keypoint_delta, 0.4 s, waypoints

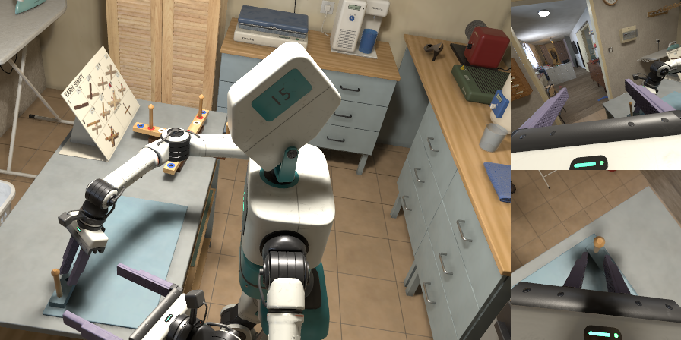R -363 1061 835, -32 90 -29, -67 0 74, 36. L -191 745 550, -90 7 44, 44 10 89, 128. Base. Camera 1151, 8 61 79, 99 -13 0

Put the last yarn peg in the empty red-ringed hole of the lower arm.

R480533481498499499498498499 L500500500 B500500500
